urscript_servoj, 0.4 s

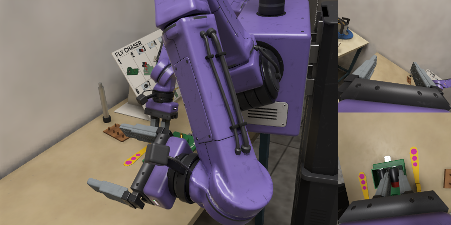R joints 103 22 59 119 66 50 11, 370 33 78, 8 33 -94, 97 -25 0, 25. L joints 158 19 -93 137 143 -148 106, 251 484 349, 97 -22 -7, -17 -89 43, 94. Torso joints 730. Base. Camera -3 872 670, 32 -82 -48, -94 -32 -8
servoj([1.7996, 0.3841, 1.0317, 2.0791, 1.1576, 0.8726, 0.1966]) # right
rq_move(187) # right
servoj([2.7640, 0.3239, -1.6148, 2.3984, 2.4988, -2.5827, 1.8473]) # left
rq_move(0) # left
set_torso([0.730])
set_base([0.000, 0.000, 0.0000])

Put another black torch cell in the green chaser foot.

servoj([1.7942, 0.3781, 1.0279, 2.0761, 1.1506, 0.8691, 0.1979]) # right
rq_move(254) # right
set_base([0.000, 0.000, 0.0001])
